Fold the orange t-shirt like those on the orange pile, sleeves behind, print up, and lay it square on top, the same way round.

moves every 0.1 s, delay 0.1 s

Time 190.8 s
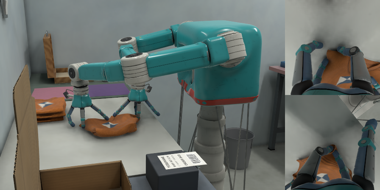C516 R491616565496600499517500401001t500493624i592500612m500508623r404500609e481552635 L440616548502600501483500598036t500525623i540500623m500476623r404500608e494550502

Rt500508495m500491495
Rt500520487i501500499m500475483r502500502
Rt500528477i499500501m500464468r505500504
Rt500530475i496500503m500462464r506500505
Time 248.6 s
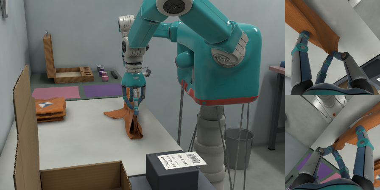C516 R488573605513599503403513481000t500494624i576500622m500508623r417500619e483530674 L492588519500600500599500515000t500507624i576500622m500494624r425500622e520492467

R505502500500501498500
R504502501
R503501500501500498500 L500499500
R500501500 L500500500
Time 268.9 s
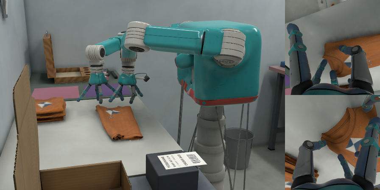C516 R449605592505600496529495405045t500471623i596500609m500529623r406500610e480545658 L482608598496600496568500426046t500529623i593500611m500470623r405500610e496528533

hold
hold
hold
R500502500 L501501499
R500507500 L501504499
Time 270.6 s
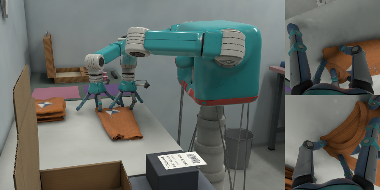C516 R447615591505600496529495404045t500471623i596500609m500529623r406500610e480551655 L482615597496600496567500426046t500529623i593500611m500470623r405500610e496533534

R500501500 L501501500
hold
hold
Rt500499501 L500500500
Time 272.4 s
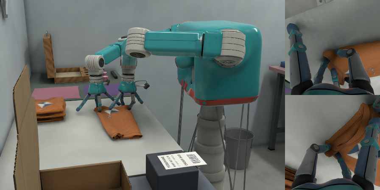C516 R448615591505600496529495405018t500486623i596500609m500517624r406500611e481551655 L482616597496600496567500426019t500515623i593500611m500483623r405500610e496533534

Rt500505500m500493499 Lt500496500m500506499
Rt500506499m500493499 Lt500496500m500506499
Rt500506499m500498499 Lt500496500m500506499
Rt500506499 Lt500496501m500506500
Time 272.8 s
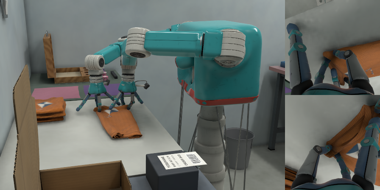C516 R448615591505600496529495405010t500490624i596500609m500513624r406500611e481551655 L482616597496600496567500426009t500510623i593500611m500488624r406500610e496533534

Rt500506499m500500499 Lt500496500
Rt500506499 Lt500501500m500507499
Rt500506497m500492497r498500498
Rt500515489i498500502m500476486r501500500 Lt500488494i502500499m500519489r499500499
Rt500524480i495500504m500464472r503500502 Lt500477486i499500501m500531476r502500501
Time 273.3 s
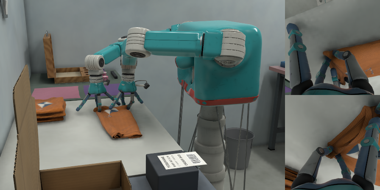C516 R447615591505600496529495404008t500494624i596500609m500515624r406500610e481551655 L482615597495600496567500426007t500509624i594500611m500489625r406500610e496533534

Rt500525478i493500505m500463468r505500504 Lt500471478i496500503m500538463r504500503
Rt500525479i494500505m500464469r504500503 Li495500504r505500504
Ri495500504m500464470r503500502 Li495500504m500537464r504500503
Ri494500504 Li495500504r503500502
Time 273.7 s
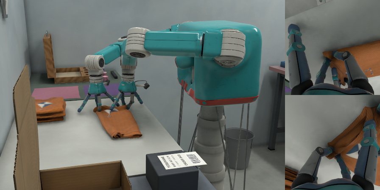C516 R448615591505600496529495405003t500496622i590500614m500512622r413500616e481551655 L482616597495600496567500426002t500507623i591500613m500492624r412500615e496533534

Rr501500500 Li494500504
Li496500503
Ri495500503
Ri495500503 Li498500501
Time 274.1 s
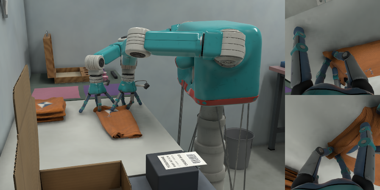C516 R448615591505600496529495405003t500496622i584500618m500512622r418500620e481551655 L482616597495600496567500426002t500507623i585500617m500492624r417500619e496533534

Ri495500503 Li499500500r498500499
hold
Li498500501
Li495500503
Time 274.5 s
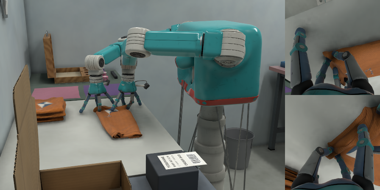C516 R448615591505600496529495405003t500496622i579500620m500512622r419500620e481551655 L482616597495600496567500426002t500507623i584500618m500492624r416500618e496533534

hold
hold
hold
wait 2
R500496500 L501497499
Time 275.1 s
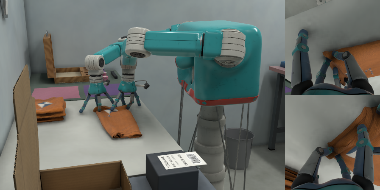C516 R448615591505600496529495405003t500496622i579500621m500512622r419500620e481551655 L482616597495600496567500426002t500507623i579500621m500492624r415500618e496533534

R500492500 L501492498501500500500
R501489499500501501500 L501488498
R501486497e498489499 L502486498
R501485497e498489498 L502485497501499501500
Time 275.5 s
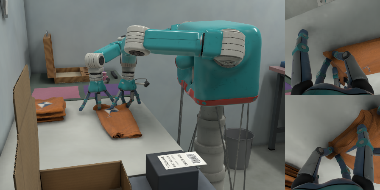C516 R448612591504600496529495404003t500496622i579500621m500512622r419500620e480550655 L482612597495600497567501426001t500507623i579500621m500492624r415500618e495531533

R501484497500501501500 L501484496
R501483496 L501483497
R501482496 L502482497501499500500
R502481495500501501500 L502481496502499501500
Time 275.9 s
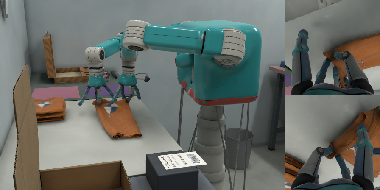C516 R447606589503600496528495404003t500496622i579500621m500512622r419500620e480546655 L482606595494600498568502427002t500507623i579500621m500492624r415500618e495526530

R502480495499502501500 L501480495503499502500
R501479495499502501500 L502479495503498502500e500483488
R501478495499502501500 L502478494503498501500e501481488
R501477494499502501500 L501477493503498501500e501483485
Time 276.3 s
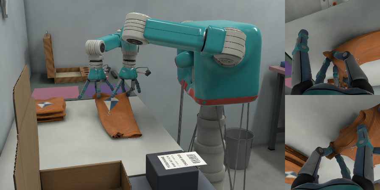C516 R448597587502600495526495404003t500496622i579500621m500512622r419500620e479542654 L482597593492600502570507429001t500507623i579500621m500492624r415500618e495520525

R501478494499503501500 L502477493504499502500
R501476493 L502476493504499502500
R502475493499502501500 L502476492504498502500
R501474493499502501500 L501474492504498502500
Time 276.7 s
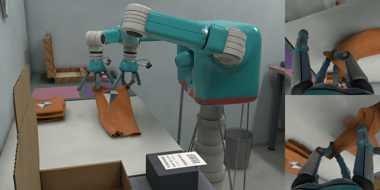C516 R448588584500600493523494403003t500496622i579500621m500512622r419500620e479537653 L482588590489599508571513431001t500507623i579500621m500492624r415500618e495513518

R501474493499503501500 L501474493504498502500
R501474493499503501500 L501474493504498502500
R500474494499502502500 L501473493504498502500
R500474494499502502500 L501473494503498502500
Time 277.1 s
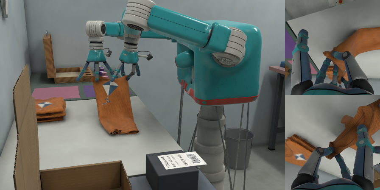C516 R448576581498600492519492402003t500496622i579500621m500512622r419500620e478531651 L482577587486598514572520434001t500507623i579500621m500492624r415500618e497507510

R500474495499503501500 L500474495503498502500
R499473495499503501500 L500474495504498503500
R499474495499502502500 L500473495504498503500
R500474496499502502500e502485497 L500474495504498502500
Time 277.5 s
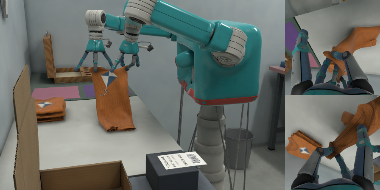C516 R447565578496599490516491402003t500496622i579500621m500512622r419500620e479526649 L482565584481596519573526437001t500507622i579500621m500492624r415500618e499501504

R500474496498503502500e502484497 L500474496504498502500
R499474496498503502500e502486496 L500474496503498502500
R499475496499502502500e503486496 L500475496503498502500
R499476497499502502500e503486496 L499476496504498502500
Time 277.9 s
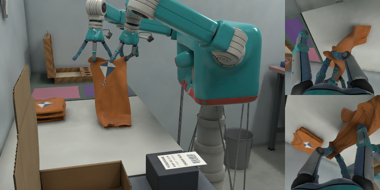C516 R447554576493599488513489401002t500496622i579500621m500512622r419500620e480519647 L481555582478595523574532441001t500506622i579500621m500492624r415500618e502497499

R499477497499503502500e503490497 L500476496503499502500
R499477497499503502500e503490496 L500477497503499502500
R499478497499502502500 L500478497503498502500
R499479497499502502500 L500479497503498502500
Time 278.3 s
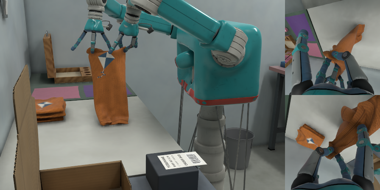C516 R446545575490599487510488401002t500496622i579500621m500512622r419500620e481514645 L480545581475593528575537445001t500506622i579500621m500492624r415500618e504493495

R499480497499502501500 L500479498503499502500e507491494
R498481498499502501500 L499480498503499502500
R499482498499502502500 L499482498
R499484498499502502500 L500483498502499501500
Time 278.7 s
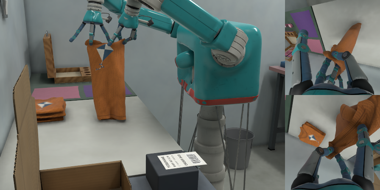C516 R445537574488598486508487401002t500496622i579500620m500512622r419500620e482509642 L479537580472591531575541448001t500506622i579500621m500492624r415500618e507490492

R499485499499502501500 L501484499502498501500
R499485498499501501500 L501486499502499501500
R499487498499501502500 L500487499502499501500
R500493499 L500492500
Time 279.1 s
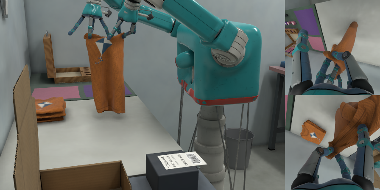C516 R445530573486598485507485401002t500496622i580500620m500512622r419500620e483506640 L479531579470590533575543450001t500506622i579500621m500492624r415500618e509488491

L501496501
hold
L502499500
hold
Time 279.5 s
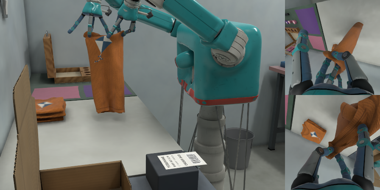C516 R444529573486598484507485401002t500496622i580500620m500512622r419500620e484505640 L478530579470589533575544451001t500506622i579500621m500492624r415500618e509488491

hold
hold
hold
hold
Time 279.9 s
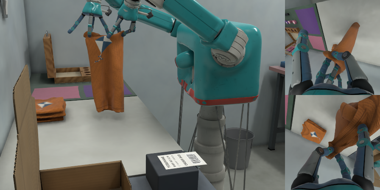C516 R444529573486598484507485401002t500496622i580500620m500512622r419500620e484505640 L479530579469589533575544451001t500506622i579500621m500492624r415500618e509488490

hold
hold
hold
hold
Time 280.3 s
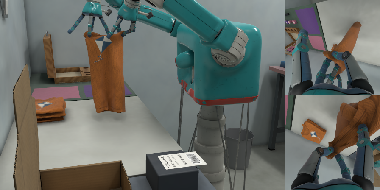C516 R444529573486598484507485401002t500496622i580500620m500512622r419500620e484505640 L479530579469589533575544451001t500506622i579500621m500492624r415500618e509488490

hold
hold
hold
hold
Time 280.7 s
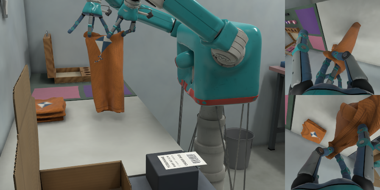C516 R444529573486598484507485401002t500496622i580500620m500512622r419500620e484505640 L479530579469589533575544451001t500506622i579500621m500492624r415500618e509488490

hold
hold
hold
hold
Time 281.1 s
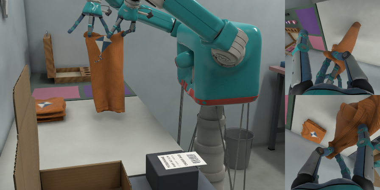C516 R444529573486598484507485401002t500496622i580500620m500512622r419500620e484505640 L479530579469589533575544451001t500506622i579500621m500492624r415500618e509488490

hold
hold
B502500502
B512500510
B527501524
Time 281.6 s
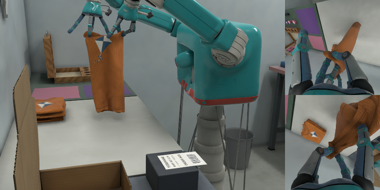C516 R444529573486598484507485401002t500496622i580500620m500512622r419500620e483505640 L478529579469589533575544451001t500506622i579500621m500492624r415500618e509488490

L496501499500500500500 B540501537
R496502497 B545501542
L501499500 B543502541
B534503526
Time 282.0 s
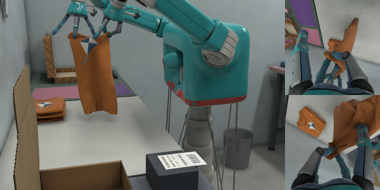C516 R429530559487598483516485402002t500496622i580500620m500512622r419500620e462505629 L463530568466589530579544458001t500506622i579500621m500492624r415500618e502488483

R502498500 B519505505
L504498503
R504496504
hold
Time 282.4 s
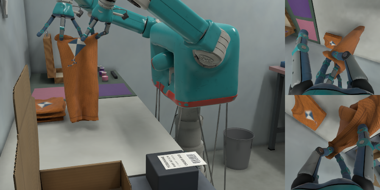C516 R422530551488598483521485403003t500496622i580500620m500512622r419500620e451505623 L455530561465589528581544462001t500506622i579500621m500492624r415500618e498488478

R499501498500501500500
hold
hold
hold
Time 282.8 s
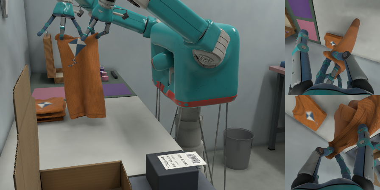C516 R421530551488598483520485403003t500496622i580500620m500512622r418500620e451505623 L454530562465589528581544462001t500506622i579500621m500492624r415500618e498488478

hold
L500499501
R501499500500500500500 L501499500 B500500500
R502498500 L502498500
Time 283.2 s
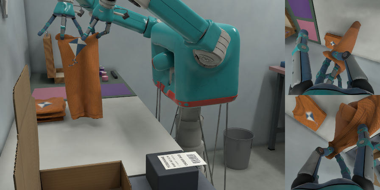C516 R422529551488598483520485403002t500496622i580500620m500512622r418500620e451505623 L455530562465589528581544462001t500506622i579500621m500492624r415500618e498488478

hold
hold
hold
hold
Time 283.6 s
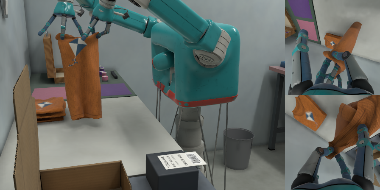C516 R422529551489598483521485403003t500496622i580500620m500512622r418500620e451505623 L455530562465589528581544462001t500506622i579500621m500492624r415500618e498488478

hold
hold
hold
hold
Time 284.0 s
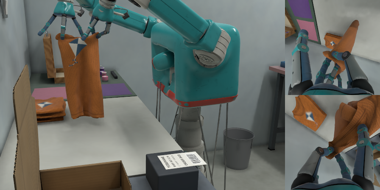C516 R422529551489598483521485403003t500496622i580500620m500512622r418500619e451505623 L455530562465589528581544462001t500506622i579500621m500492624r415500618e498488478

hold
hold
hold
hold
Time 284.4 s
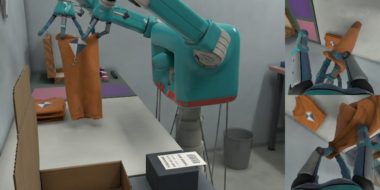C516 R422529551489598483521485403003t500496622i580500620m500512622r418500619e451505623 L455530562465589528581544462001t500506622i579500621m500492624r415500618e498488478

hold
hold
hold
hold
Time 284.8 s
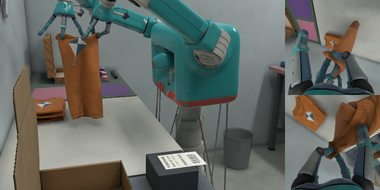C516 R422529551489598483521485403003t500496622i580500620m500512622r418500619e451505623 L455530562465589528581544462001t500506622i579500621m500492624r415500618e498488478

hold
hold
hold
hold
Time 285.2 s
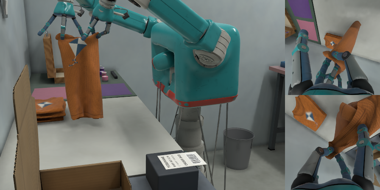C516 R422529551489598483521485403003t500496622i580500620m500512622r418500619e451505623 L455530562465589528581544462001t500506622i579500621m500492624r415500618e498488478

hold
hold
hold
hold
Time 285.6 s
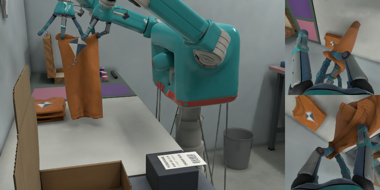C516 R422529551489598483521485403003t500496622i580500620m500512622r418500619e451505623 L455530562465589528581544462001t500506622i579500621m500492624r415500618e498488478

hold
Ri509500494
Rr497500498
Ri509500493r508500504
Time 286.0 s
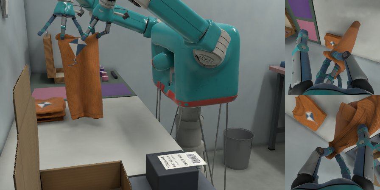C516 R422529551489598483521485403003t500496622i580500620m500512622r417500619e451505623 L455530562465589528581544462001t500506622i579500621m500492624r415500618e498488478

Ri507500495
hold
Rr501500500
Rr496500498
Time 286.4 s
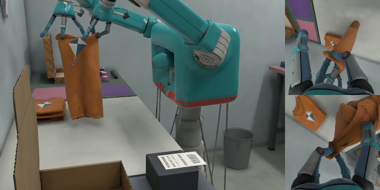C516 R422529551488598483521485403003t500496622i588500615m500512622r428500625e451505623 L455530562465589528581544462001t500506622i579500621m500492624r415500618e498488478

hold
Rr495500498
hold
Rr499500499
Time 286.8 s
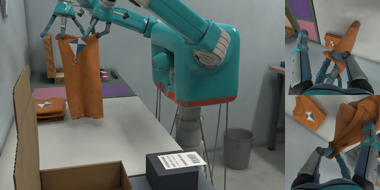C516 R422529551488598483521485403003t500496622i589500614m500512622r427500624e451505623 L455530562465589528581544462001t500506622i579500621m500492624r415500618e498488478

Rr501500500
Rr503500501
Rr506500502
Rr507500502
